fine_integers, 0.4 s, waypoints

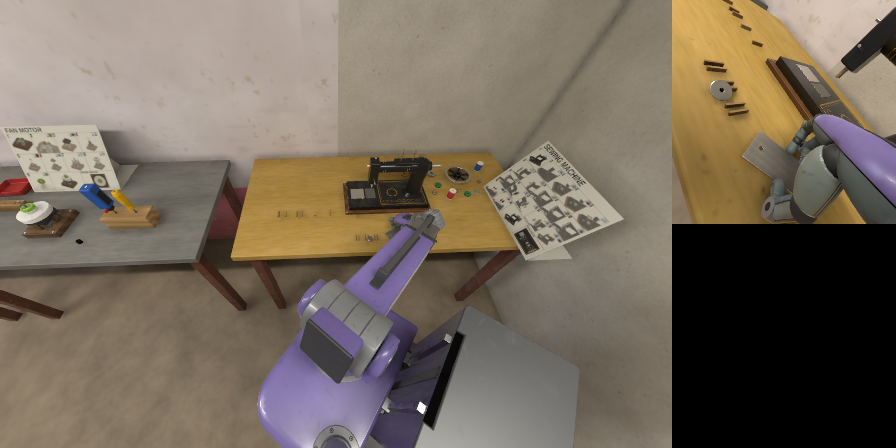R 123 -543 798, 1 0 -100, 92 -40 1, 17, tips 17 21 106, 17 72 105, 7 33 78, -8 29 71, -18 31 63. Base. Head -55 53. Camera -4 108 1669, 34 -49 -80, -82 -57 0
12282,-54316,79764,26298,17151,117,1655,1700,2110,10552,1733,7190,10495,652,3341,7787,-847,2925,7095,-1766,3115,6319,0,0,0,-9631,9260

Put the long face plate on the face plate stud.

12248,-54250,81408,26302,17150,97,135,1718,3138,10249,1894,6004,10135,652,3325,7321,-830,2933,6517,-1650,3108,5954,-1,17,0,-9631,9260
